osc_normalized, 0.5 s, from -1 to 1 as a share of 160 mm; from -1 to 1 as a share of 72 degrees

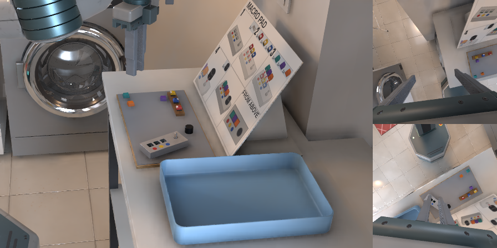R 580 -169 213, -1 -1 -100, 54 84 -1, 22. L 691 312 229, 0 0 -100, 0 -100 0, 128. Camera 540 -1495 868, 11 85 -52, 99 -10 5

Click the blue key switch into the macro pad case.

[0.419, 0.590, -0.225, -0.003, -0.003, -0.260, 0.65, -0.001, 0.004, 0.000, 0.000, 0.000, 0.000, -1.00]
